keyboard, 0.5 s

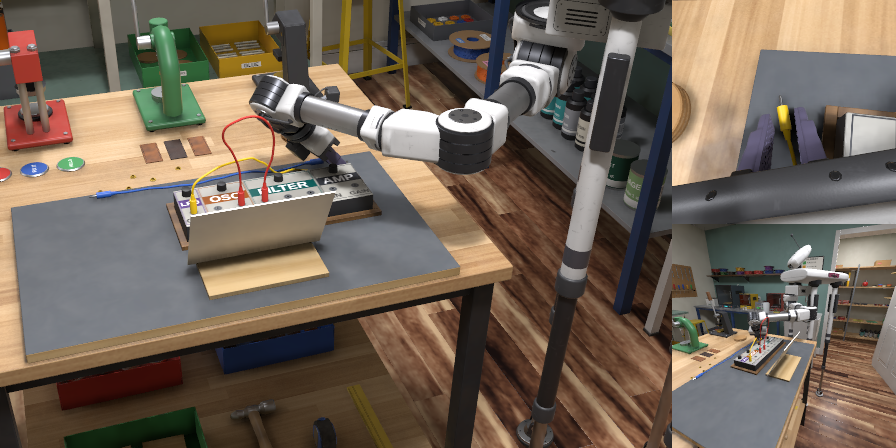R 11 870 1542, 50 77 39, 62 0 -78, 24. Base. Camera 909, 1 55 83, 100 -2 0

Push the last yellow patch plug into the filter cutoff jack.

> d1 f2 w2 x24
